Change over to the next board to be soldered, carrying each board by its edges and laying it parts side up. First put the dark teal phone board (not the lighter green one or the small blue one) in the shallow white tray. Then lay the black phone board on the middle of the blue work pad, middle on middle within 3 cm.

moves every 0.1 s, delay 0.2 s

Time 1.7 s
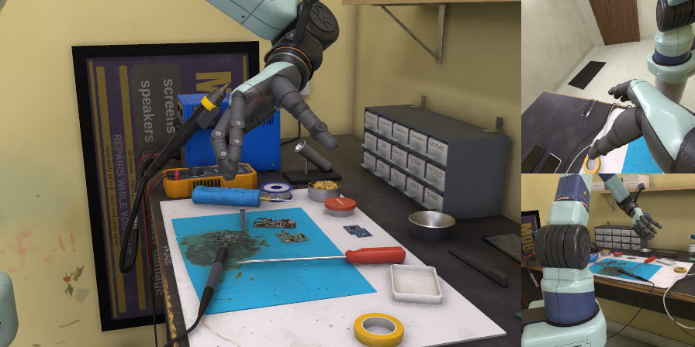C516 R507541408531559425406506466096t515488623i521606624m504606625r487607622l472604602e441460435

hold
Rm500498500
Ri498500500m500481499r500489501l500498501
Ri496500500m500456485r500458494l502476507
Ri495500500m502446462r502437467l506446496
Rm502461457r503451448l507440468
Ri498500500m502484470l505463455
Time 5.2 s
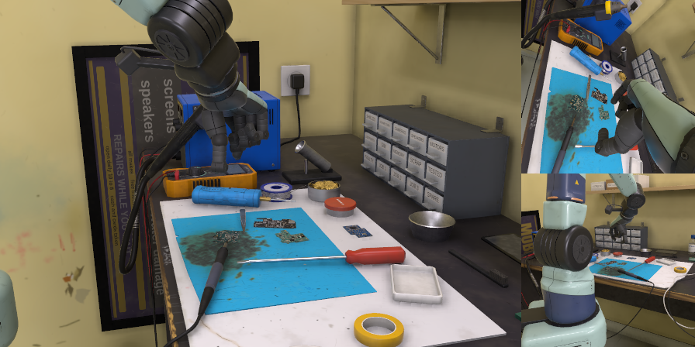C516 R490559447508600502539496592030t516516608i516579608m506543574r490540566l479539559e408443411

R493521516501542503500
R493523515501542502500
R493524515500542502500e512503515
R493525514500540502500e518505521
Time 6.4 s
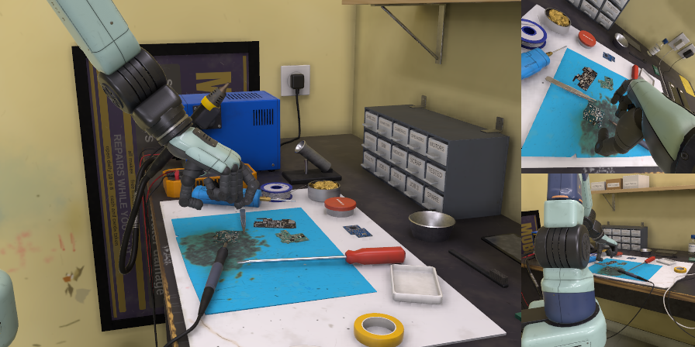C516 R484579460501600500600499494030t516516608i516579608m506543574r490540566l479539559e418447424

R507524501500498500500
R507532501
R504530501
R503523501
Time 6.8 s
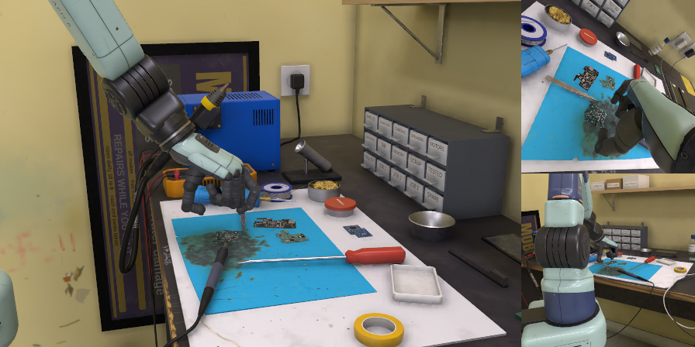C516 R485584460501600500600499496030t516516608i516579608m506543574r490540566l479539559e424450429

R501515500
R500507500
hold
R500503500
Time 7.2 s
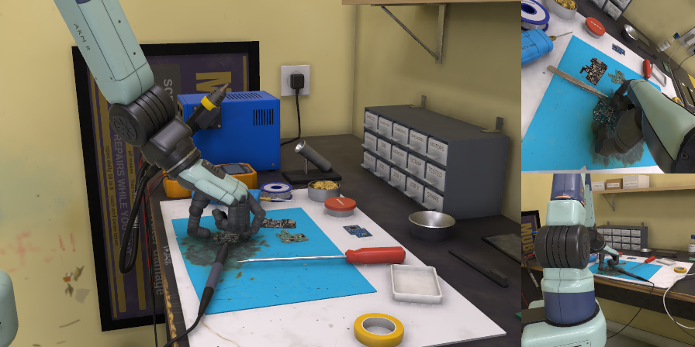C516 R486591460501600500600499496030t516516607i516579608m506543574r490540566l479539559e430453432

hold
Rt499499500
Rt500503499i501495499
Rt501504499
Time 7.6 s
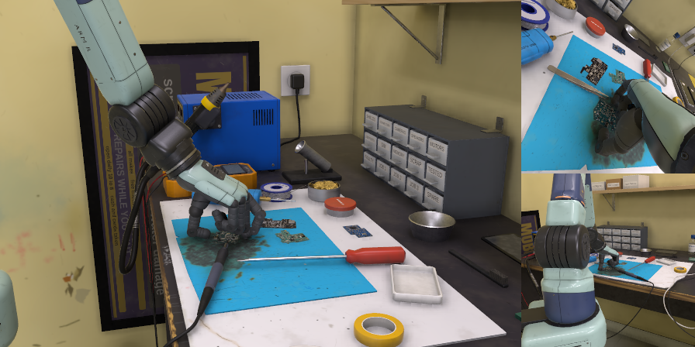C516 R486591461501600500600499496030t516516607i516579608m506543574r490540566l479539559e430453432

Rt501505500
Rt500505500i500495500
hold
Rt501505500i501496501
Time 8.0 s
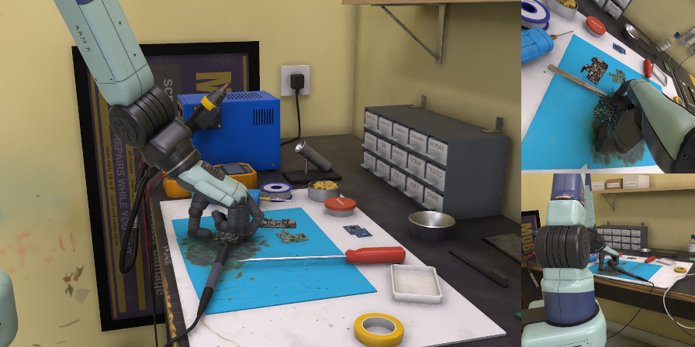C516 R486592461501600500600500496025t516518606i517573607m506543574r490540566l479539559e430453432

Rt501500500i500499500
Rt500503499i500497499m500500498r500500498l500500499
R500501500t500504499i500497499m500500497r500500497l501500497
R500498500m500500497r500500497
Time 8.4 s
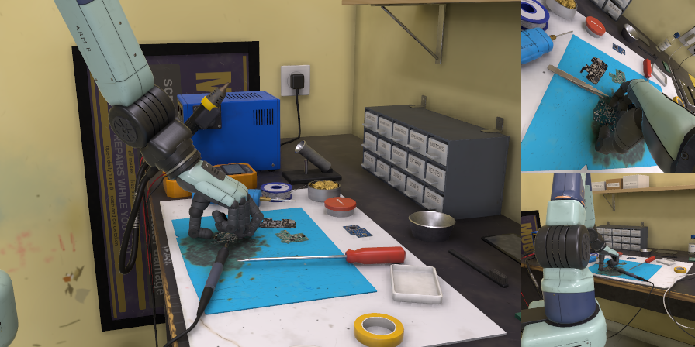C516 R486592461501600500600499496024t516519606i517571607m506543574r490540566l479539559e430453432

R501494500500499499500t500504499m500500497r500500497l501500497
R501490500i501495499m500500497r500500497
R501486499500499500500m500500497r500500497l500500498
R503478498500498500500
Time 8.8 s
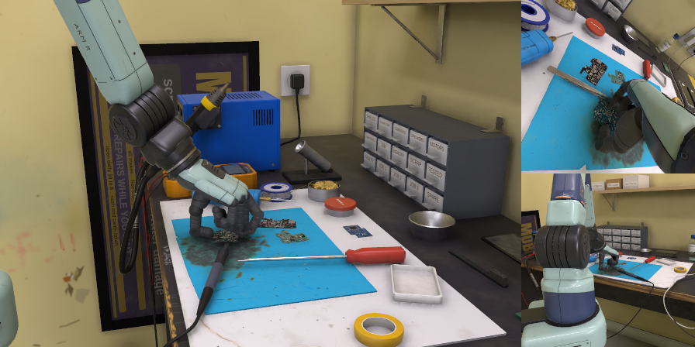C516 R487590460502600500600498497023t516520607i517572608m506543570r490540562l479539556e428452431

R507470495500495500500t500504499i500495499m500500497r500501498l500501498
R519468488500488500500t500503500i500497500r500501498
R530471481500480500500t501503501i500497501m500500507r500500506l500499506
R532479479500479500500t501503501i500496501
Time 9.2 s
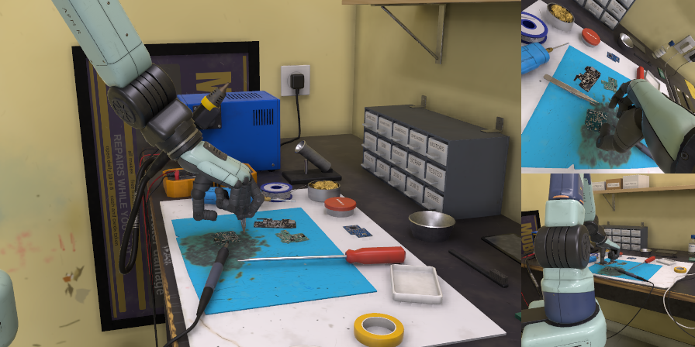C516 R489581459501600500600499503015t516524606i517566607m506543566r490541559l479540553e421448425

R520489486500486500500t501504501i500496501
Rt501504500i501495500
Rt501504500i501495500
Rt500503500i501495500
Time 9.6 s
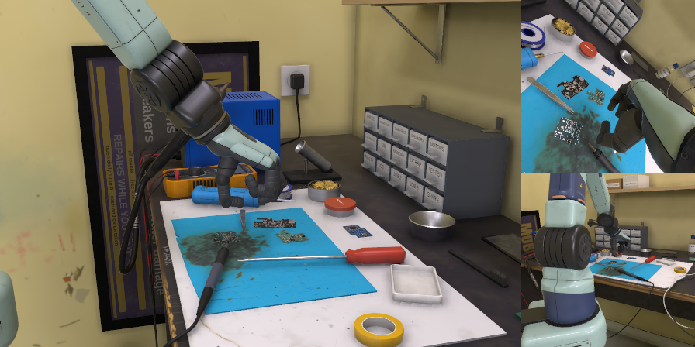C516 R498575453501600500597499523008t517529607i518561608m506543574r490540566l479539560e420447420

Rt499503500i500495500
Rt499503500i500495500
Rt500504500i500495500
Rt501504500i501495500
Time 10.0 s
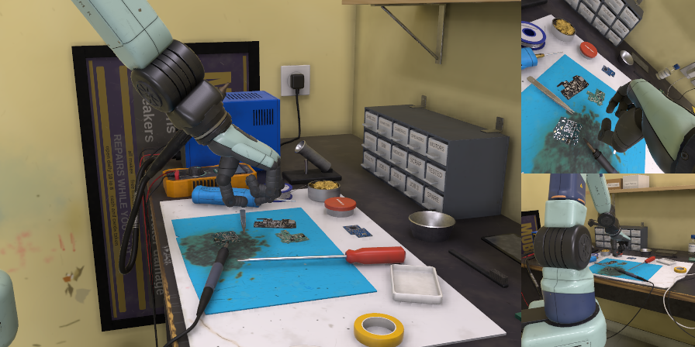C516 R498575453501600500597499523001t517533607i519555608m506543574r490540566l479539560e420447420

Rt500498500i499506500
R495503503t499485501i497521499
R488507507t497481502i497523500
R480512511500501500500i498518500
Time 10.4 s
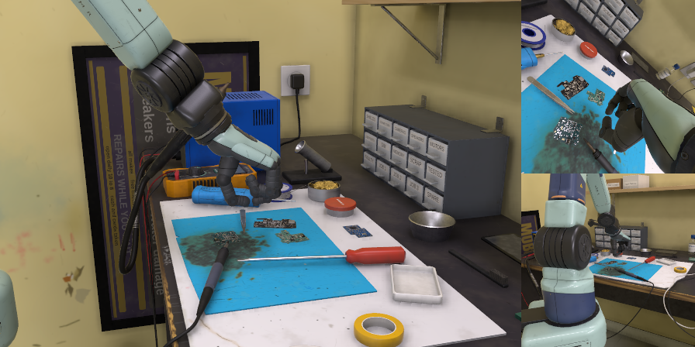C516 R497576454501600500597499523007t517530607i518561608m506543574r490540566l479539560e420447420

R476514513t499492500i499508500
R477513512500502500500t500497499
R481511510
R488507506
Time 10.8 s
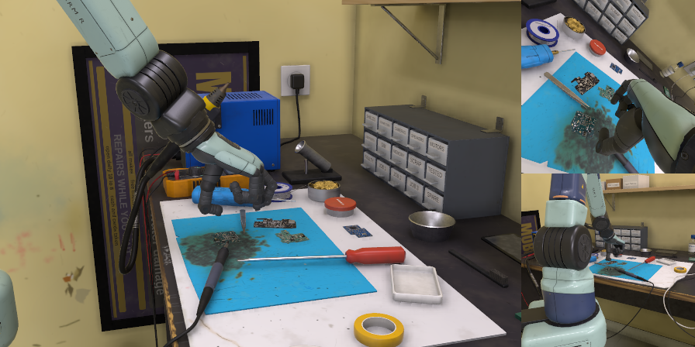C516 R489580458501600500598498521030t515515608i516578608m506543574r490540566l479539560e422447420

R494503503
hold
hold
hold
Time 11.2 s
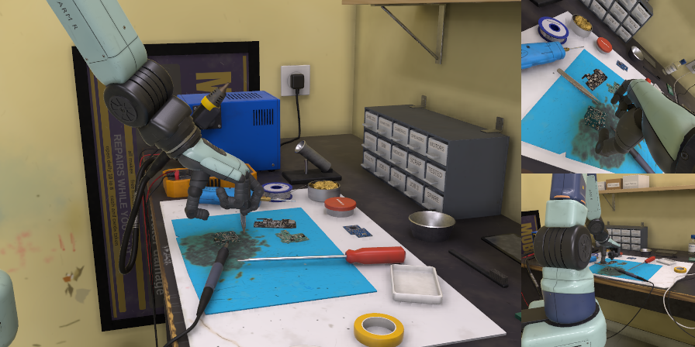C516 R486582459501600500598499521030t515515608i516579608m506543574r490540566l479539560e423448421

R501510500
R501520499500499501500
R501525499
R501522500
R501516501
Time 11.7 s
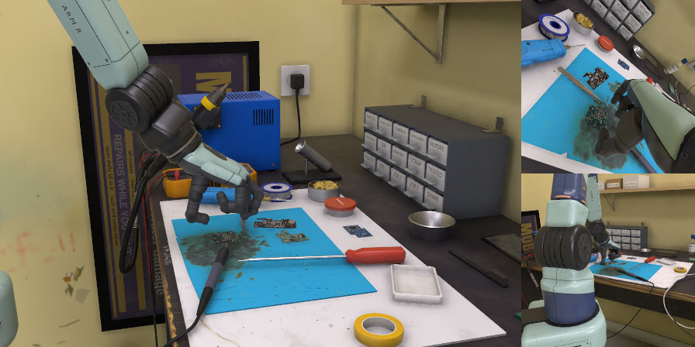C516 R486586459501600500598499521030t515515608i516579608m506543574r490540566l479539560e429450422

R500511500
hold
hold
R500503500
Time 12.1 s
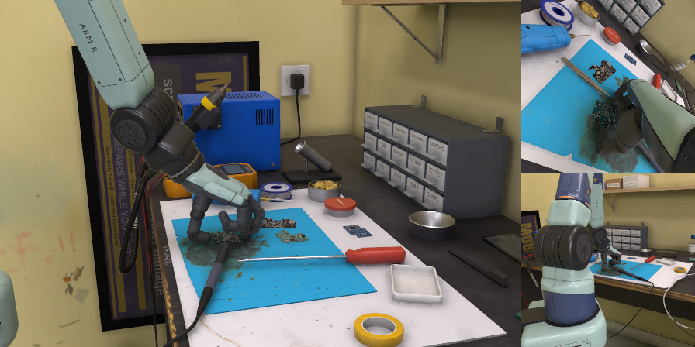C516 R487591459501600500598499521030t515515607i516579608m506543574r490540566l479539560e434452422

Rt501499500
hold
Rt501499501
Rt501504500i501495500
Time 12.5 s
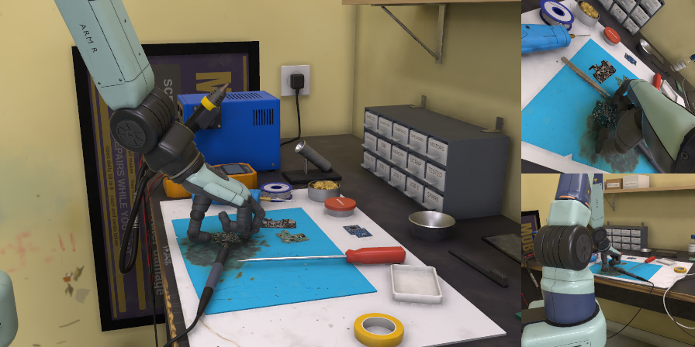C516 R487591459500600500598500521031t515515607i516579608m506543574r490540566l479539560e434452422

hold
Rt501504499
Rt501505500i500495500
Rt501505500i500495500
hold
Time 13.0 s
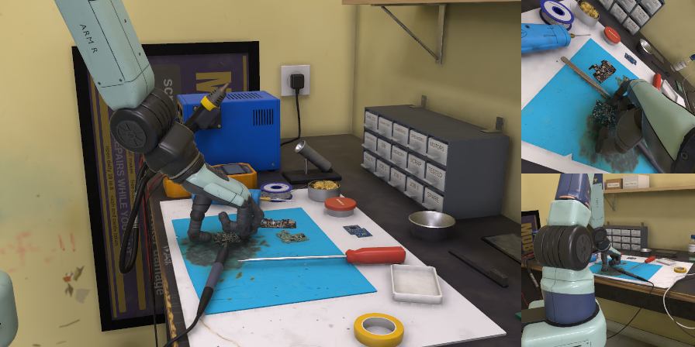C516 R487592459501600500598499521026t516518606i517574608m506543574r490540566l479539560e435453422

Rt500499500i500499500
Rt500502499i500497499m500500498r500500499l500501498
Rt500503499i501496499m500500497r500500497l501500497
Rm500500497l501501497
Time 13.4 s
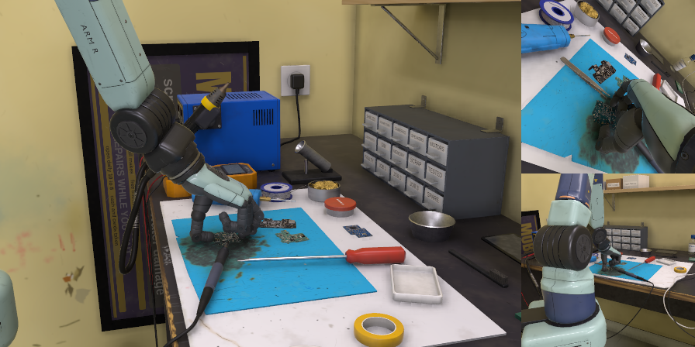C516 R487592459501600501598499521024t516519607i517573608m506543574r490540566l478539560e435453422

Rm500500497r500500497l501501497
Rm500500497r500500497
hold
Rm500500497r500500497l500500498
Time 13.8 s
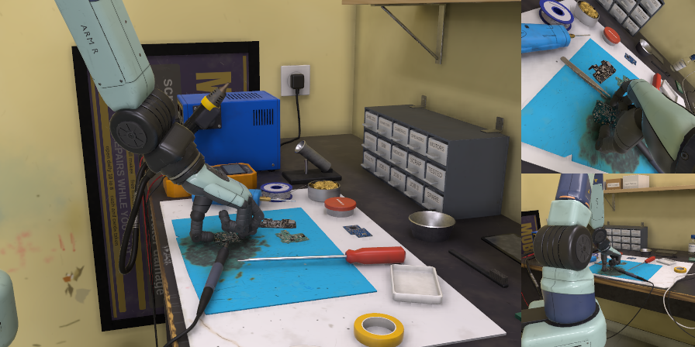C516 R487592459501600501598499521023t516520606i517573607m506543570r490540562l479540556e435453422

hold
R499499500m500500497r500501498l500500498
R499497500
R499493500
R500490500m500501499r499501499l500501499
